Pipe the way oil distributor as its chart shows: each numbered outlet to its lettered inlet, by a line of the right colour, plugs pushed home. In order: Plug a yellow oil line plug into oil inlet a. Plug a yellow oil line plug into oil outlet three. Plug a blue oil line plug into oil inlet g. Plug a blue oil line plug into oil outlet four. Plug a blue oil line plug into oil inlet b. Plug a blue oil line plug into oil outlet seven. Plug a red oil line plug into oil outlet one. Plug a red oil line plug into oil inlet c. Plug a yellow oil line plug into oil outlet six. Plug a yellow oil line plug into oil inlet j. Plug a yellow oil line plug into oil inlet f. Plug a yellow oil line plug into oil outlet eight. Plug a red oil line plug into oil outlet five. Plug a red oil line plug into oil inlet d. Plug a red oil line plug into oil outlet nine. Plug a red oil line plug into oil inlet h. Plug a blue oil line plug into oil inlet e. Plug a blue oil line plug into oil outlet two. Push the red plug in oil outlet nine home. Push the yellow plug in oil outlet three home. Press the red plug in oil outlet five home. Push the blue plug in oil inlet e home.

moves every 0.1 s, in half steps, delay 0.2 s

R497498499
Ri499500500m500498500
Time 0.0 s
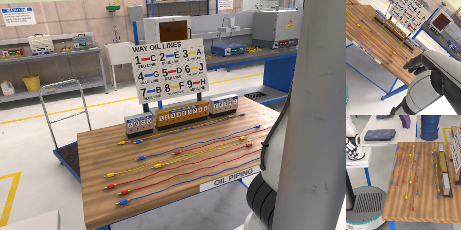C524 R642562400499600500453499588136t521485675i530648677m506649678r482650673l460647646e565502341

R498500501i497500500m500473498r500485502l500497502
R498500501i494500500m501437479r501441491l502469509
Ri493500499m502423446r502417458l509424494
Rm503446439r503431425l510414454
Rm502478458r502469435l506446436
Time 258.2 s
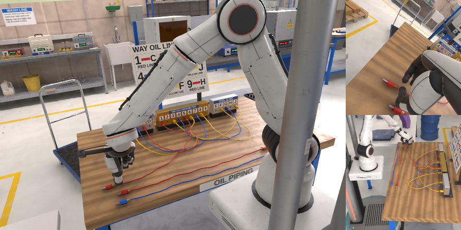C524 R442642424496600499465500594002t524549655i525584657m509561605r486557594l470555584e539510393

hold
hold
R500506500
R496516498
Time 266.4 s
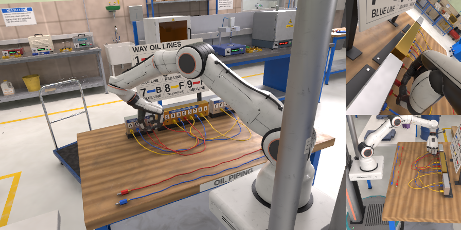C524 R469638510501600497592500540000t525555654i527575656m509564589r486561579l468559572e518540435

hold
hold
R501496502
R499496506
R498496508
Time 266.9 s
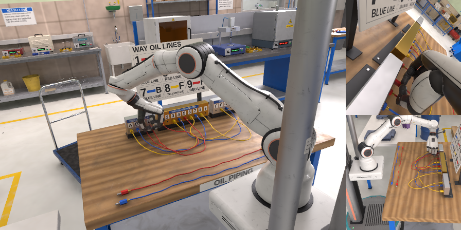C524 R469638510501600497592500540000t525555654i527575656m509563590r486561580l469559573e518540436

R497498511t501505498i501496498
R495498515t501506498i501495498m500501499
R496498517t501507497i501494497r500501499
R497496514i501493496
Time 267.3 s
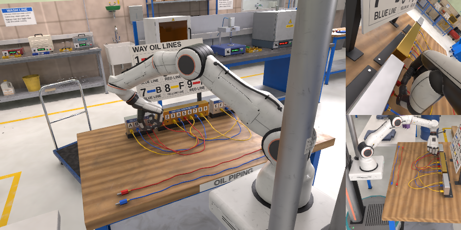C524 R468637512501600496592500540000t524555654i527575657m509563590r486561580l469559573e517542437

R497496511t502508495i501491495
Rt502509495l500500499
hold
R502498506
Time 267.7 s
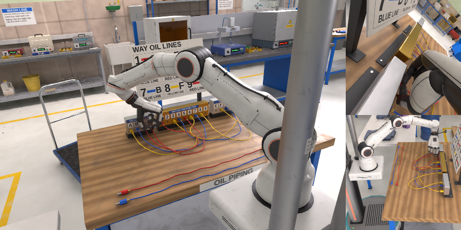C524 R467637513501600496592500539000t524555655i526575657m509564589r486561580l469559573e517543437

hold
Rt502507497i502493497
R500496504t501502499i501498499
Rt500499500i500501500
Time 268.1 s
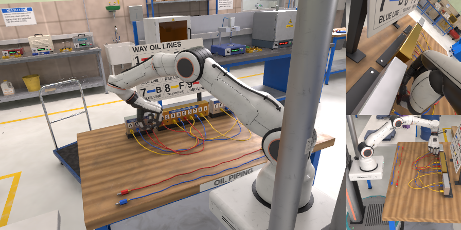C524 R467637513501600497592500539000t524555655i527575657m509564589r486561579l468559572e517543438

Ri499501500
Rt500497500i499502500
Rt500497500i500502500
Rt500493500i499507499m500499502r500499502l500499502
Rt501493500i499508499m500501505r500500505
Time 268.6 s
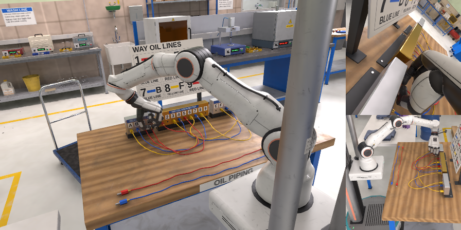C524 R467637514501600497592500540000t524553655i526578657m509564589r486561579l468559572e517544438

Rt501496500i499507499m500497511r500499506l501499506
Ri500501500m500498511r500495507l502496506
Rm500498506r500496506l502498508
R503498498i500498500m499500503r500498506
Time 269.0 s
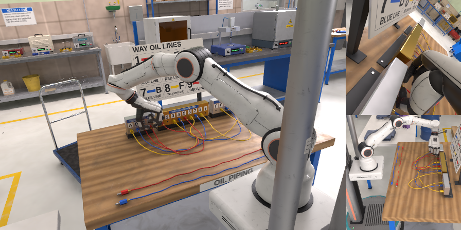C524 R467637514501600497592500540005t523548654i525586656m509563595r486561584l468558575e517543438

R504498495t502499501m499500503r500501505l500501504
R506494487t502499501i500499500r500500503l500500503
R506486475500498500500m500501503r500500502
R501472457500490500500t500502500
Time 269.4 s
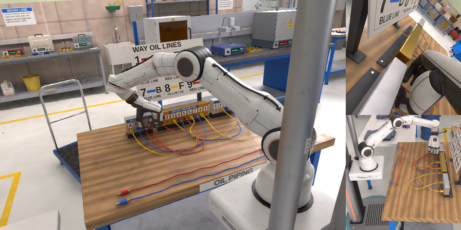C524 R467637513501600497592500540004t525547655i525585656m509561603r486557593l470556583e517542437

R497460438500482500500
R496466427503472501500t499502500
R496480422503466501500
R495490418500462500500
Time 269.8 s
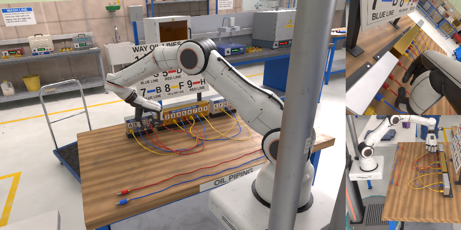C524 R467631503501600497587500549003t525549655i525585657m509562605r486557594l470556585e522530427

R495496418500462500500
R498498418501462502500
R498500418501464502500
R499500420501464502500
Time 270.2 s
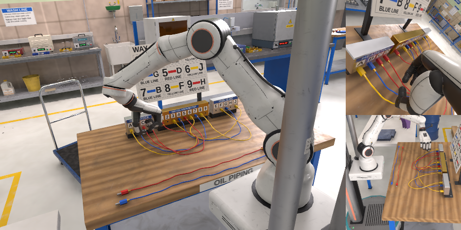C524 R465630485501600499569500572003t525549655i525585657m509562605r486557594l470556585e529519415

R498502418499462503500
R498500418499462503500
R498500418499464503500
R498502421499464503500
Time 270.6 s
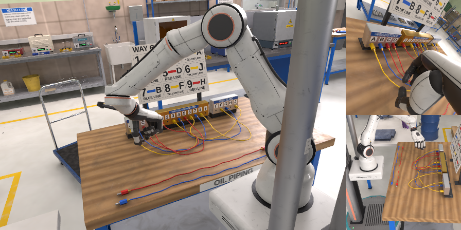C524 R464631467500600501545500589003t525549655i525585657m509562605r486557594l470556585e538511404

R498502421498462501500
R498502421498462501500
R496502422499464503500
R495506421498464504500
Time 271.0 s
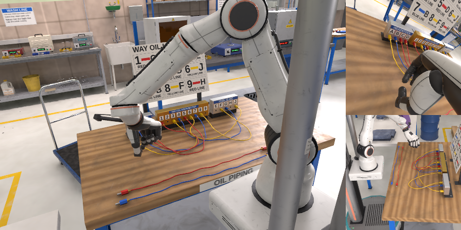C524 R463631449498600501518499598003t525549655i525585657m509562605r486557594l470556585e546507397

R495508421498462504500
R494514423497462502500
R490520428497464502500
R488528436497466502500
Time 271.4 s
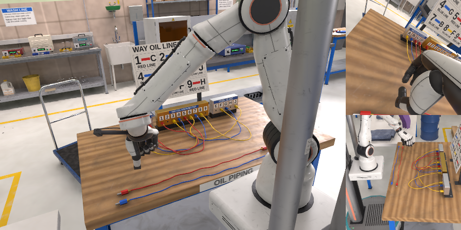C524 R461633432496600501489499599003t525549655i525585657m509562605r486557594l470556585e553504393

R489530448497472502500
R490528466497482502500
R493522481497492502500
R496512493498498501500
